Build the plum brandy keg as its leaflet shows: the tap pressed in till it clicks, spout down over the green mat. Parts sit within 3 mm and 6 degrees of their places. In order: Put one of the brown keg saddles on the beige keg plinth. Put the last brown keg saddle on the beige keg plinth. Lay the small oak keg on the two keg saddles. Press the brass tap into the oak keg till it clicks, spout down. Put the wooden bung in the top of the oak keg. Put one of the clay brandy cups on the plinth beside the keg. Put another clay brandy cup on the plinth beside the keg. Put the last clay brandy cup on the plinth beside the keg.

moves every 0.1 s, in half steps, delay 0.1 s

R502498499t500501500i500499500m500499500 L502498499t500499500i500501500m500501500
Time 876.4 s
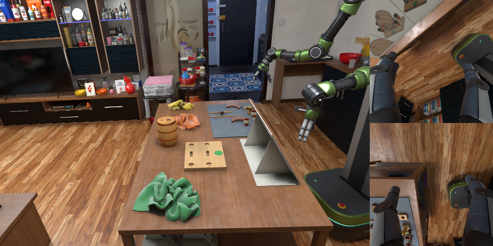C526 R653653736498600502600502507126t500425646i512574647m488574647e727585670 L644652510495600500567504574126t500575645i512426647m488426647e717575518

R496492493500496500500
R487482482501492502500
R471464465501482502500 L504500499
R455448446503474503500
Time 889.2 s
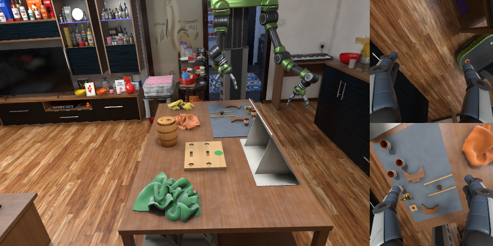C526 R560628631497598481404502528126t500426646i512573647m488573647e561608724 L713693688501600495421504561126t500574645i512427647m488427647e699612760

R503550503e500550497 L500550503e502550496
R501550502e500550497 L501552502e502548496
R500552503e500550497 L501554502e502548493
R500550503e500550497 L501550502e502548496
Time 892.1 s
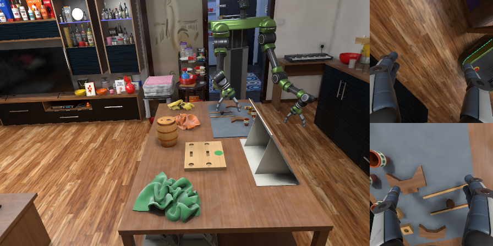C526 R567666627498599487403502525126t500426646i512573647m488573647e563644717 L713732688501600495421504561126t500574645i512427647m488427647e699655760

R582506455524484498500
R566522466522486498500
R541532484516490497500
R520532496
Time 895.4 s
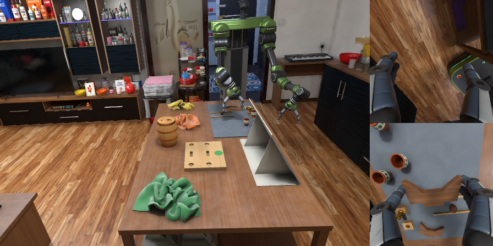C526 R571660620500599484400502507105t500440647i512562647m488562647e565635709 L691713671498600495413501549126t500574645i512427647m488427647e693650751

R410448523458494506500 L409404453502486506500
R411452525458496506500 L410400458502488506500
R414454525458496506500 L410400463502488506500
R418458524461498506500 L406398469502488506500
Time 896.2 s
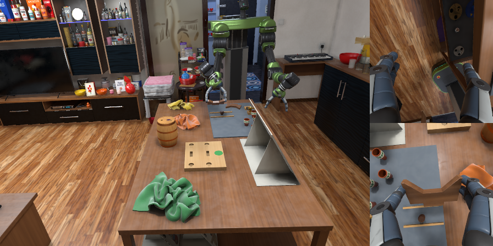C526 R544645625496582443400497502105t500440647i512562647m488562647e553648724 L658680659493600498407495537126t500574645i512427647m488427647e681639740

L374444524504498499500
L371456532505500496500
L369466539505500496500
L367474543503502495500
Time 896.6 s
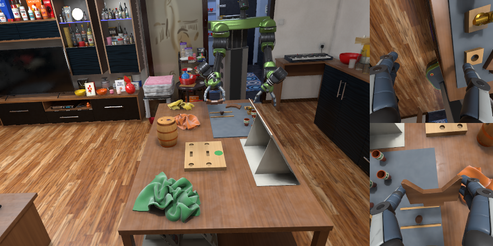C526 R542645626496581441400496502105t500440647i512562647m488562647e552649725 L636670663495600500407495536126t500574645i512427647m488427647e670637739

L367482546503502495500
L367488546503502495500
L367492546503502495500
L365494545503502495500
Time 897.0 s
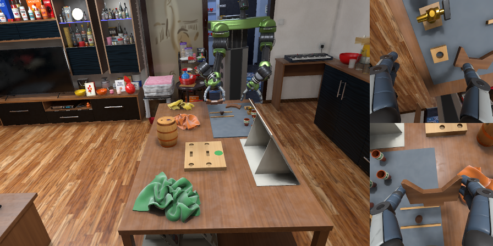C526 R542645626496581441400496502105t500440647i512562647m488562647e552649725 L613668670499600503407498537126t500574645i512427647m488427647e658636741

L367496543502504496500
L373496541502504496500
L396506535
L431518524502502499500
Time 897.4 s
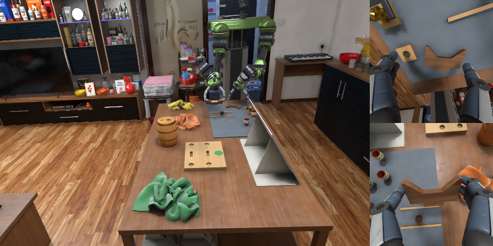C526 R542645626496581441400496502105t500440647i512562647m488562647e552649725 L591667677502600504408501539126t500574645i512427647m488427647e646632743

L466526515
L491522508
L499514506
hold
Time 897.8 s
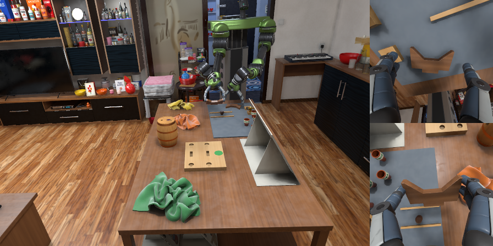C526 R542645626496581441400496502105t500440647i512562647m488562647e552649725 L584671679503600505408501539126t500574645i512427647m488427647e641629743

hold
hold
L501510504
L502524506
L502540506
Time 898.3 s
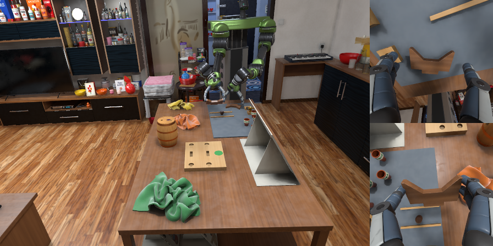C526 R542645626496581441400496502105t500440647i512562647m488562647e552649725 L584672679503600505408501539126t500574645i512427647m488427647e641630744

L502548506
L502544506
L502534506
L501520504
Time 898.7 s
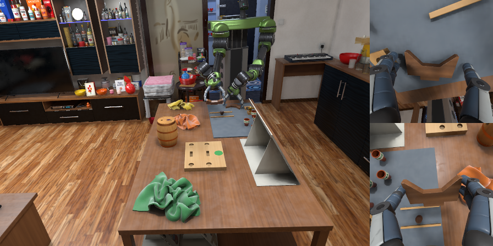C526 R542645626496581441400496502105t500440647i512562647m488562647e552649725 L584680680503600505408501539126t500574645i512427647m488427647e642632745

L503512503
hold
hold
hold
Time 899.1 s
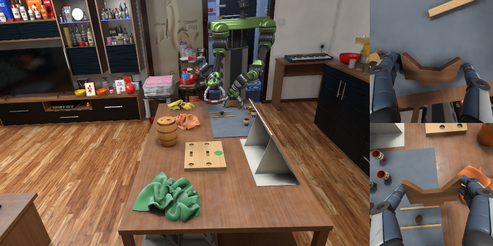C526 R542645626496581441400496502105t500440647i512562647m488562647e552649725 L584683680503600505408501539126t500574645i512427647m488427647e642632745

Lt500491500i500509500m500508500
Lt500488500i500512500m500512500
R509496508 L501490504t500488500i500512500m500511500
R523496515500502500500 L501472504t500494502i500506502m500504501
R549496527 L508446504497496503500t500480503i500515503m500515503
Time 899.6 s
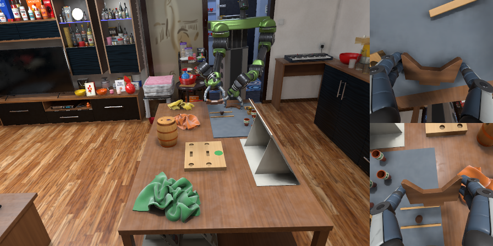C526 R543645626496581441400496502105t500440647i512562647m488562647e552649725 L584683680503600505408501539110t500564645i512436646m488437647e642632745

R575496539502504499500 L523420499490494503500t500465501i500525502m500527502
R596494553502504499500 L549412496481488503500t500461499i500530501m500531501
R610494560502506499500 L579418492474484501500i500531501m500532501
R615494566502506499500 L606432490469480500500m500533501
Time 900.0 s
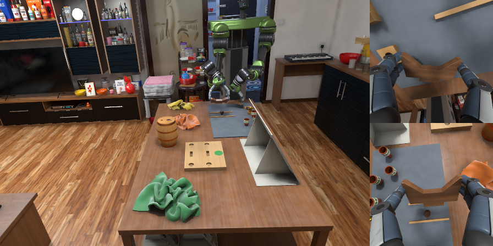C526 R553645631495581442400497504105t500440647i512562647m488562647e558653729 L587672679501600500407501536105t500560646i512437647m488438647e644636747

R618494566502506499500 L622444487466480500500
R616496567503506497500 L630452488466480500500
R616496567503506497500 L633458488466480500500
R616496567502506496500 L634462490466478500500
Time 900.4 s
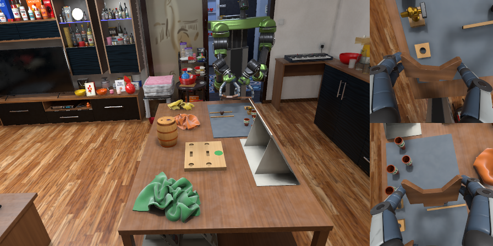C526 R573644642493582443400497508105t500440647i512562647m488562647e567659736 L606661676502598481403506524105t500560646i512437647m488438647e654646752

R614496569500506497500 L636462491466480500500
R612496568500506497500 L636462491466480500500
R608496567502506499500 L636462491466480500500
R594496557503504497500 L634464492467478501500
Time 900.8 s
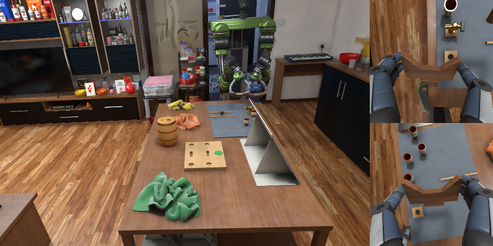C526 R592644653492582443401499512105t500440647i512562647m488562647e576663743 L629655674504592462401509511105t500560646i512437647m488438647e664654759

R574496545 L635464494467478501500
R548496530500502497500 L634464495466480500500
L634462495466480500500
L632462496466478500500
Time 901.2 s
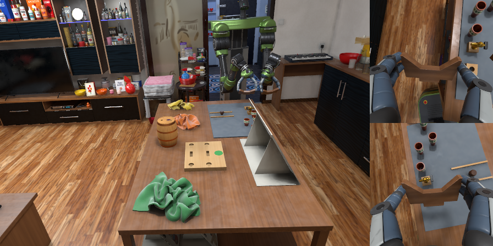C526 R606643662492583445401500514105t500440647i512562647m488562647e582665747 L652648672509583445400509497105t500560646i512437647m488438647e674660765

L634462498466478500500
L634462498465478498500
L634464498465478498500
L634462498465478498500
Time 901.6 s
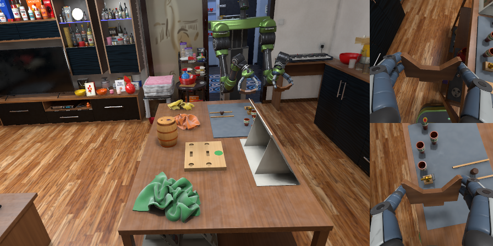C526 R607643662492583444401500515105t500440647i512562647m488562647e582665748 L675642671517571431402507483105t500560646i512437647m488438647e682664771

L634462498463478499500
L632462499463478499500
L633462501465478498500
R500498503 L633462501466478500500
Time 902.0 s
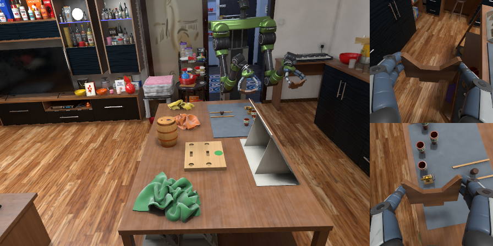C526 R607643662492583444401500514105t500440647i512562647m488562647e582665748 L698635669526555421405502470105t500560646i512437647m488438647e688666778

L633462501466478500500
L631464501466478500500
L626464502465478498500
L610468504469480500500
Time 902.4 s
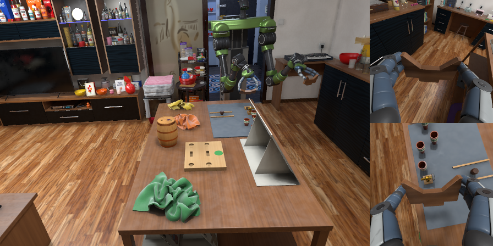C526 R607643662492583444401500514105t500440647i512562647m488562647e582665748 L721629669536539415409494459105t500560646i512437647m488438647e693667782

L588474505476484499500
L558484504484490500500
L528490503492494499500
hold
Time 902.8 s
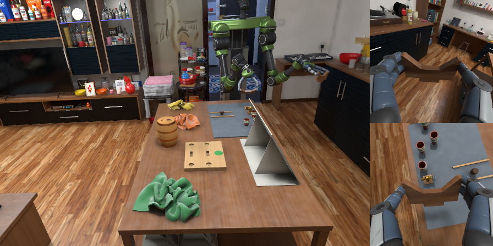C526 R607643662492583444401500514105t500440647i512562647m488562647e582665748 L738624669544526414414487451105t500560646i512437647m488438647e697667784

Ri500470501m500466501
L498498501499500498500
L498498501
hold
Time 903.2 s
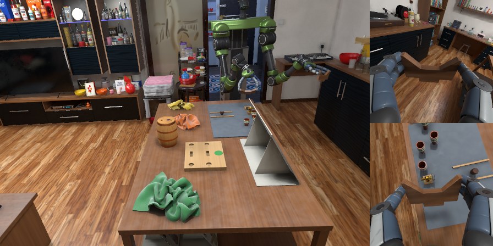C526 R607643662492583444401500514105t500440647i512562647m488562647e582665748 L740623669546524414414487450105t500560646i512437647m488438647e697667784

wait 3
L497498503
R498498501
hold
L498498501
hold
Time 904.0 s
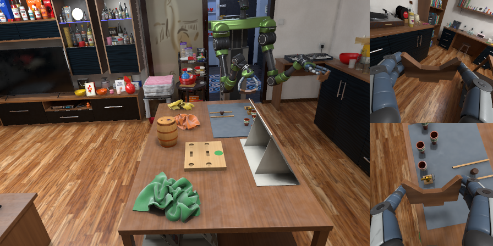C526 R607643662492583444401500514105t500440647i512562647m488562647e582665747 L739623669546524414414487451105t500560646i512437647m488438647e697667784

hold
B500499500
B498497501
B496493503
B493488504
B491484505
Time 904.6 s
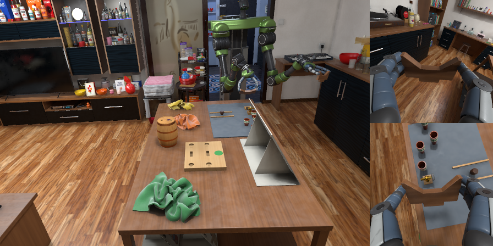C526 R606643662492583444401500514105t500440647i512562647m488562647e581665748 L739624670546524414414487450105t500560646i512437647m488438647e695667785

R494500502 B489481506
B487477508
B485473509
B483469511
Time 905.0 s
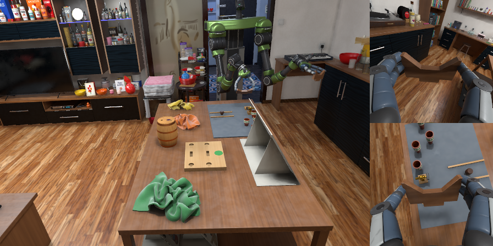C526 R600643665493583444401500512105t500440647i512562647m488562647e574665749 L733623674547524415415487449105t500560646i512437647m488438647e687667788

B481465512
Lm500534501 B479462513
B477459513
B476456514
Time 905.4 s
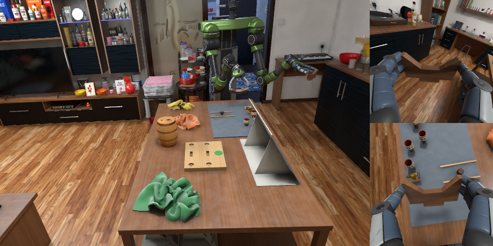C526 R590643668495583444400500509105t500440647i512562647m488562647e560665752 L722624682550524417417487446105t500560646i512437647m488438647e673667794

B474452516
B472449517
B471446518
B470444519
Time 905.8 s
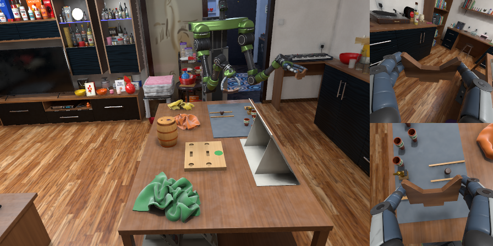C526 R575643671497583444400500505105t500440647i512562647m488562647e542665754 L706624692554524419419487442105t500560646i512437647m488438647e652667802

B469442520
B467440520
B466438520
B465436521
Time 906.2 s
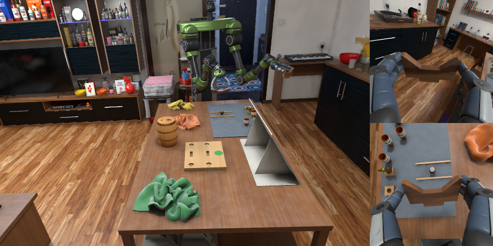C526 R557643675501583444400500499105t500440647i512562647m488562647e519665756 L687624703558524422423487438105t500560646i512437647m488438647e627667810

B465434522
B464433522
B463432523
B462431523
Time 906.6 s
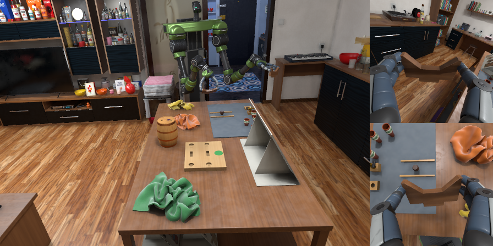C526 R536643678504583444400500493105t500440647i512562647m488562647e493665756 L664623714563524426427487433105t500560646i512437647m488438647e597667817

B462430523
B462430523
B463430524
B463430523
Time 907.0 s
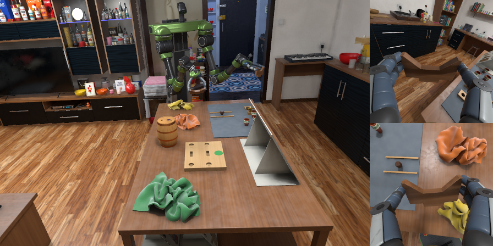C526 R513643680508583444401500486105t500440647i512562647m488562647e466665755 L638623724568524431431487428105t500560646i512437647m488438647e565667822

B463430523
B463431523
B463432523
B463433522
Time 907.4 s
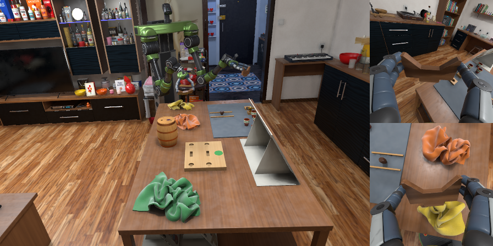C526 R491643680512583445402500479105t500440647i512562647m488562647e438665752 L613623733572524435436487424105t500560646i512437647m488438647e533667826

B464434522
B466436521
B467438521
B467440520
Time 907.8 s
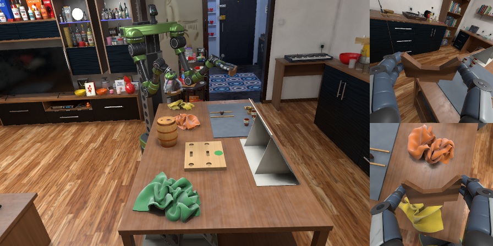C526 R469643679515583446404500473105t500440647i512562647m488562647e412665748 L588623739576524440441487420105t500560646i512437647m488438647e502667827

B468441520
B469444519
B471447518
B472450516
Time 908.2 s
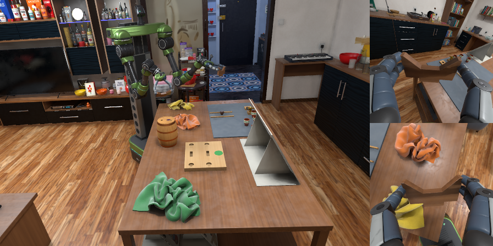C526 R450643677518583447405500468105t500440647i512562647m488562647e390665742 L565623744580524445446487417105t500560646i512437647m488438647e475667827

B474452516
B476455515
B478458514
B479462512
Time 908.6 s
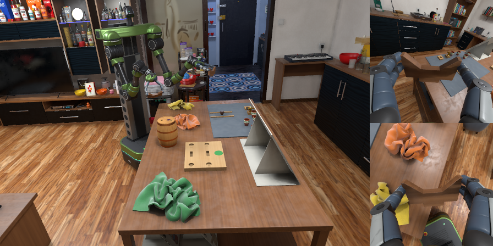C526 R435643675521583448407500463105t500440647i512562647m488562647e371665737 L546623747582524448450487414105t500560646i512437647m488438647e453667825

Ri500471501m500465501 B481466512
B483469510
B485473509
B487477508
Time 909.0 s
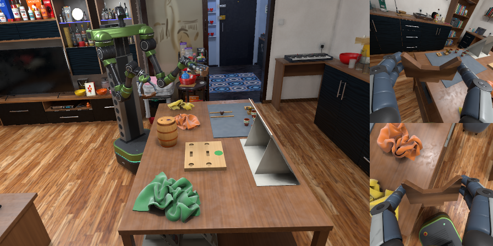C526 R423643672523583449408500460105t500440647i512562647m488562647e358665732 L532623748584524451453487413105t500560646i512437647m488438647e436667823

B489481507
B491484505
B493488504
B496492503
